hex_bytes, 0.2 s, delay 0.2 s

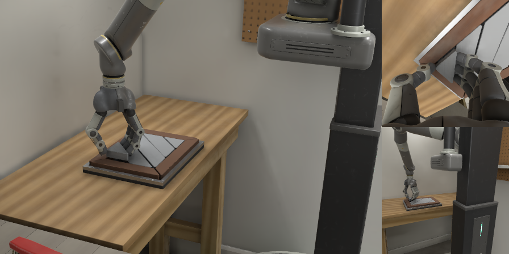R -195 572 1353, 0 100 0, 91 0 40, 45, tips 0 -36 176, 30 32 178, 0 32 178, -30 32 178. Camera 639, 1 35 94, 100 -3 0

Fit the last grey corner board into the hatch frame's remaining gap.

8037F4838800800800CD3800800800800800800800800800800800800
